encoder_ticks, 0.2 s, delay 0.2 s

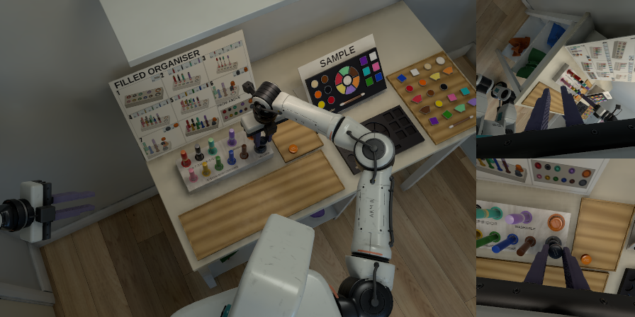R joints 102 29 -112 70 -75 78 -150, 571 -214 94, 0 0 -100, 13 -99 0, 29. L joints 115 75 -103 96 129 -75 78, 478 291 261, 21 -62 -76, 80 -34 50, 23. Torso joints 336. Base. Camera 67 22 1284, 36 -11 -92, -31 -95 -1
3204,2382,769,2848,1197,2937,344,29,3357,2901,878,3135,3518,1199,2937,23,336,0,0,2048

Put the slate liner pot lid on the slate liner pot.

3193,2373,769,2847,1193,2928,343,0,3357,2901,878,3135,3518,1199,2937,23,336,0,0,2048
